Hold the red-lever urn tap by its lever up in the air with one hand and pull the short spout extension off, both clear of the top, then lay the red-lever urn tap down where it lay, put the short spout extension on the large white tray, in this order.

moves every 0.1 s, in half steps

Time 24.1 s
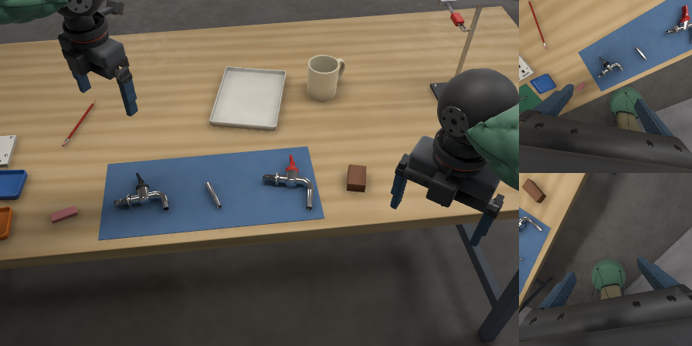C548 R560652363500600500581500442110e623616255 L428650435500600500581500442110e316579376

R501498496 L501496496
R499498502
R492502510500498500500
R484510526498494500500
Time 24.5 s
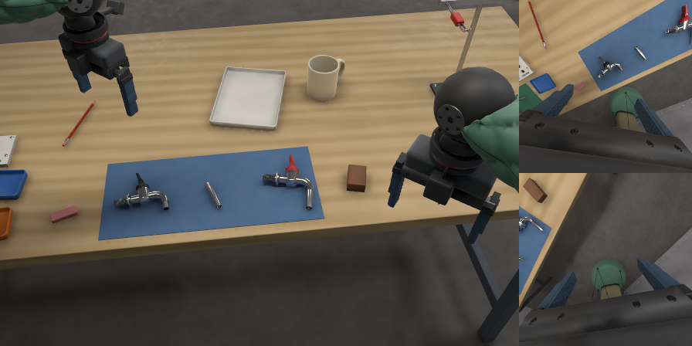C548 R558653365500600500582500443110e622616257 L428650434500600500581500442110e316579376

R475518543499490502500
R466524564497486503500 L500498498
R458530576497484503500e465516595
R454532585497484503500e458516600
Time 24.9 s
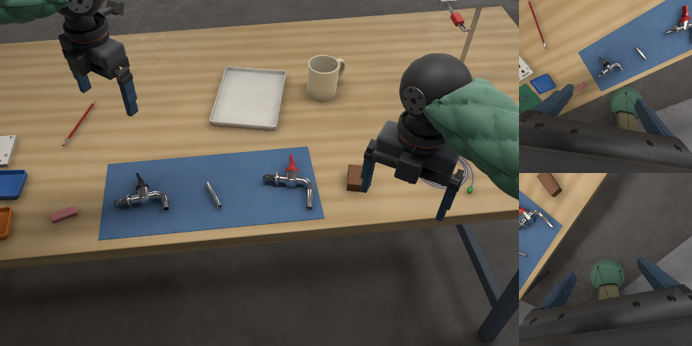C548 R551659380498600496587500452110e617619271 L428651435500600500581500442110e316579376

R454532585497484503500e453518599
R452534585497482503500e448524603
R452532585497482503500e443522600
R452534585497482505500
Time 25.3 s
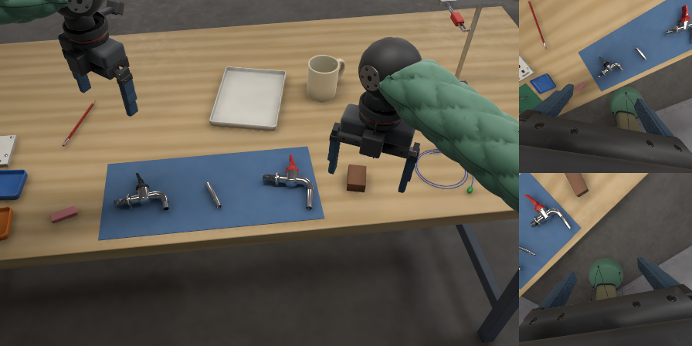C548 R540667399496600492593501463110e607622291 L428650435500600500581500442110e316579376

R453534587497482505500
R454532585497484503500
R453532587497484503500e421526594
R452534585499482502500e418524589
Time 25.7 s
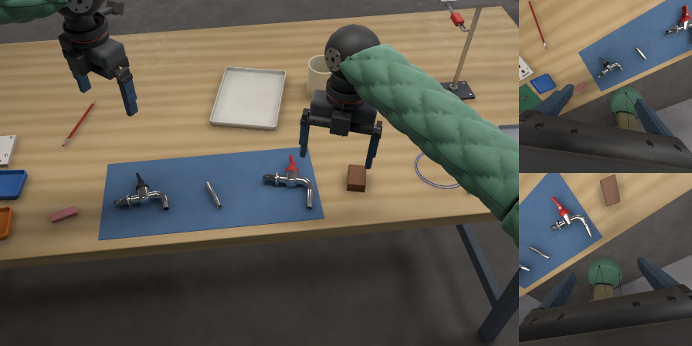C548 R530675418495599488597502475110e593627309 L428651435500600500581500442110e316579376

R454534585499482502500e412528588
R454536585497482503500e403528586
R455538587497482503500
R456540582497484503500
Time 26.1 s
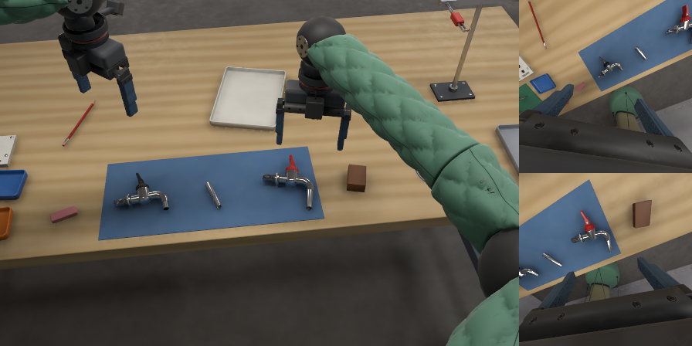C548 R520683437494598484599504488110e575631326 L428651435500600500581500442110e316579376

R457544580497484503500
R464550566499486502500
R474552547500488502500
R486544528e432530536
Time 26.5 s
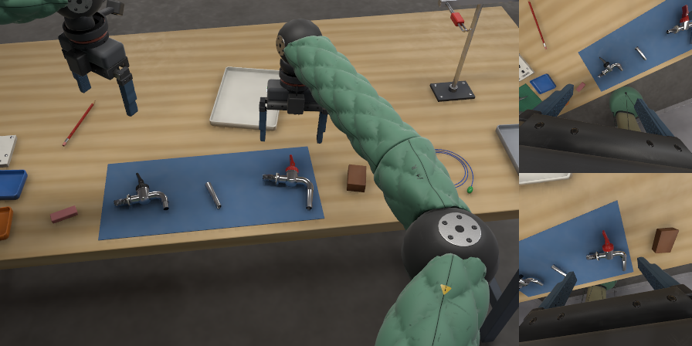C548 R513694450494598481600506498110e556638338 L428651435500600500581500442110e316578376

R496532509e457518520
R501514498e473512515
R503504495e477516514
hold
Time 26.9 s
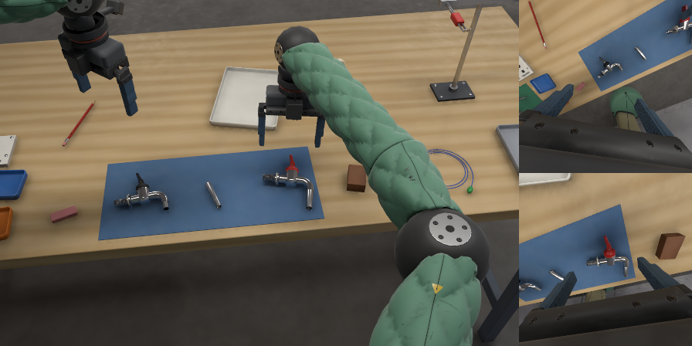C548 R512697451494598481600506498110e554640339 L428650435500600500581500442110e316578376

hold
R499500496
hold
hold
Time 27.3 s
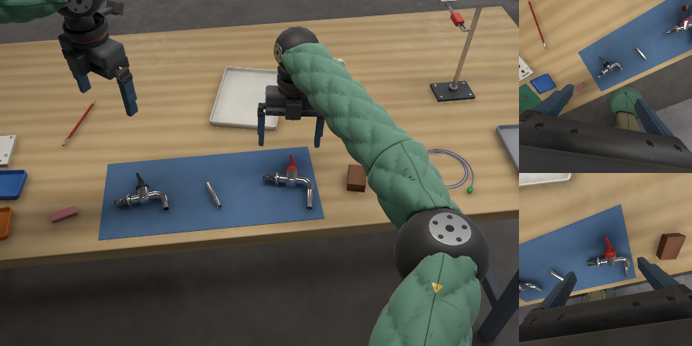C548 R512698451494598481600506498110e554640339 L428651435500600500581500442110e316577376

R503492493
hold
hold
hold
hold
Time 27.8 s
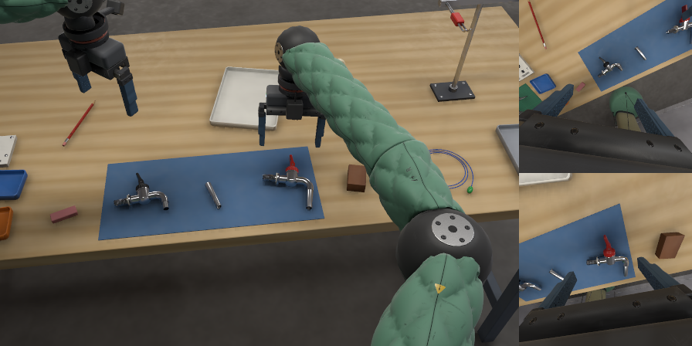C548 R513697451494598481600506498110e554640339 L428650435500600500581500442110e316577376

R501504498500498500460
R502516500500498500460
R505534503500500500460
R508548506500500500460
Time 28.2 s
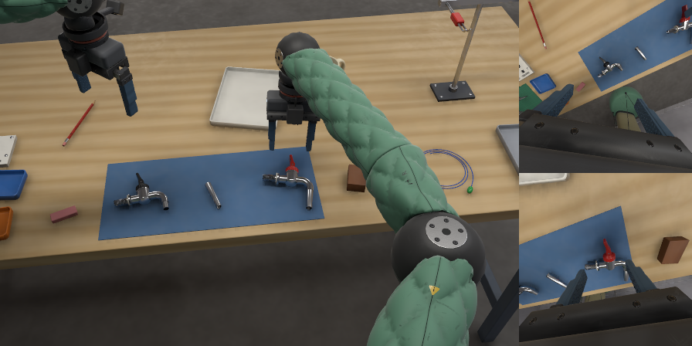C548 R513703452494598481600506498059e553642339 L428650435500600500581500442110e316577376

R508558506502500500460
R507560504
R504552501e463532517
R501538498
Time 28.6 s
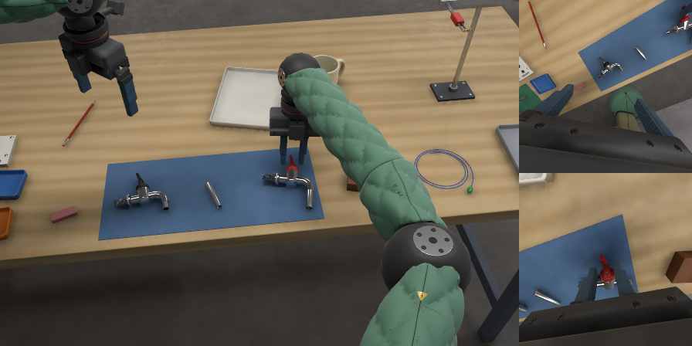C548 R514715453494598481600506498030e551649340 L428651435500600500581500442110e316578376

R501526496
R501518496
hold
R500500498
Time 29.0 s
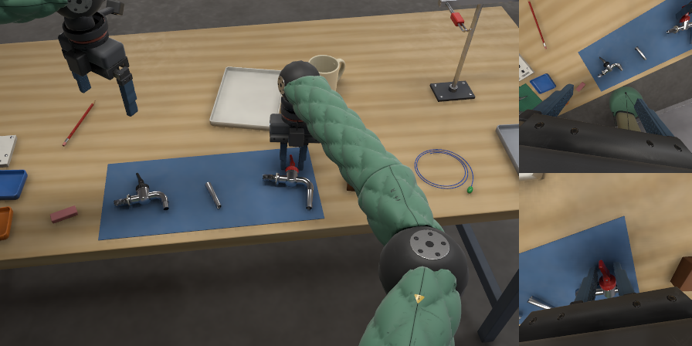C548 R514719453494598482600506498030e551651340 L428650435500600500581500442110e316578376

R500496498500500498470
hold
hold
hold
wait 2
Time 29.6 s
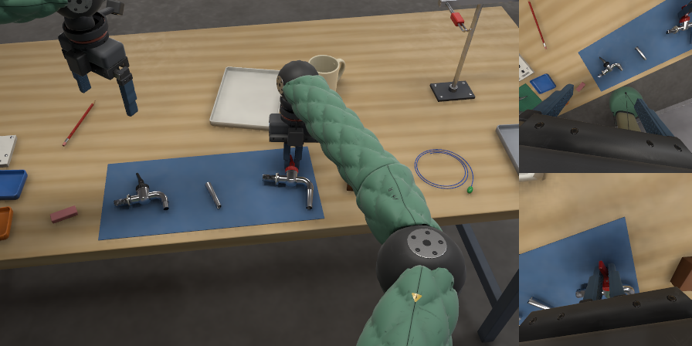C548 R514719454495598481600505498012e550651341 L428650435500600500581500442110e316578376

R501490496 L509500494502500500500
R501480496 L518504490504502499500
R499466496500502500500 L535510484505504497500
R497452495500508500500 L552518478509506494500
